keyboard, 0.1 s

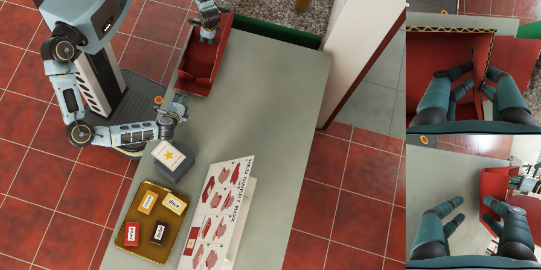R -85 1636 751, 26 60 76, 19 -80 57, 33, tips 19 -25 131, 19 24 131, -19 24 131, -19 -24 131. L 21 1666 1083, -2 98 21, 30 -20 93, 0, tips 18 7 131, 19 -6 130, -19 -4 129, -19 9 131. Base. Camera 1685, 0 94 35, 100 0 0

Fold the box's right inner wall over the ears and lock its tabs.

R> d4 r4 w9 z5
